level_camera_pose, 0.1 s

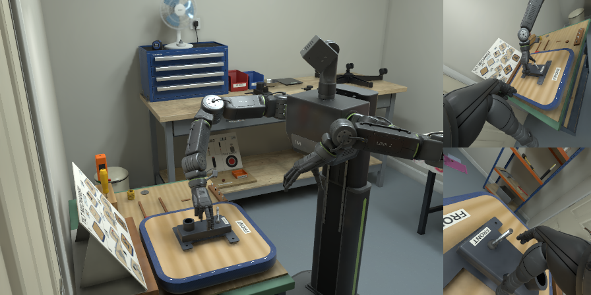R -66 763 1255, -5 100 -2, 36 -1 -93, 81, tips 12 -11 103, 20 89 104, 5 89 106, -8 34 55, -18 33 50. L 236 560 1104, 0 100 0, 99 0 -14, 81, tips 13 10 103, 18 -89 104, 3 -90 105, -11 -90 102, -24 -88 86. Base. Camera 890, 0 36 93, 100 1 0
R483691564495600498536499407081t500500500i500500500m500500500r500500500l500500500 L559640526500600500599500486081t500500500i500500500m500500500r500500500l500500500 B500500500

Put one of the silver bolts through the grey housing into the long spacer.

R484683564496600498536500407081t500499500l500500499
